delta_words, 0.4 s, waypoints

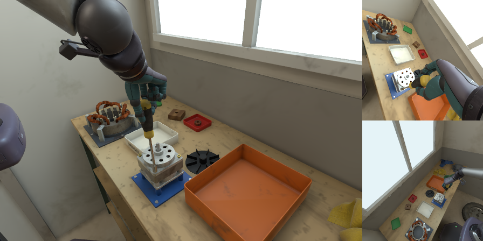R -99 236 437, 0 100 0, 24 0 97, 25, tips 15 25 124, 23 64 125, 6 66 125, -10 41 57, -22 42 51. Base. Camera 1360, -3 51 86, 100 5 0

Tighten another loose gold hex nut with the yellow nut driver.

R up 10 close 16t501515496i499493498m500491497r500501499l500499500
